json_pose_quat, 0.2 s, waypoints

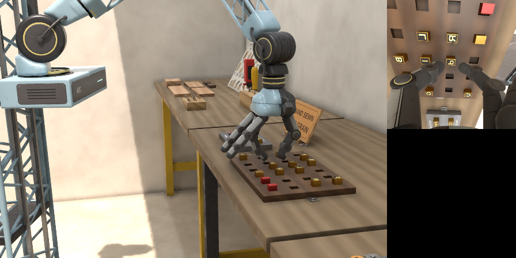R 717 -116 46, -1 0 -100, -96 -28 1, 26, tips 0 -26 176, 30 125 157, 0 24 178, -30 125 157. Camera 630 -1322 402, -10 97 -23, 99 9 -3
{"arm": {"position": [0.717, -0.116, 0.046], "rotation": [0.003, 0.798, -0.602, -0.002], "gripper": 0.026, "thumb": [0.000, -0.026, 0.176], "index": [0.030, 0.125, 0.157], "middle": [0.000, 0.024, 0.178], "ring": [-0.030, 0.125, 0.157]}}

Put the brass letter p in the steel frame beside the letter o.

{"arm": {"position": [0.718, -0.115, 0.029], "rotation": [0.004, 0.799, -0.601, -0.002], "gripper": 0.025}}
